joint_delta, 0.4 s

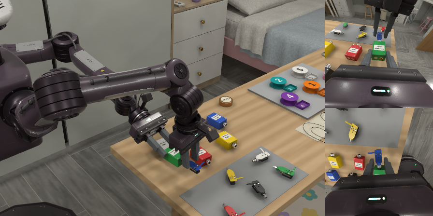R joints 11 130 -17 104 -67 36 7, 386 -517 82, 13 1 -99, -98 -12 -13, 29. L joints 94 -17 -99 76 -14 -5 -81, 381 -428 68, 8 -92 -38, -100 -9 0, 39. Torso joints 464. Camera -225 -1129 803, 54 65 -54, 77 -64 0

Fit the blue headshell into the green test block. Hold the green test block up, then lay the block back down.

R781472262621620388478492 L472476476465524504482461
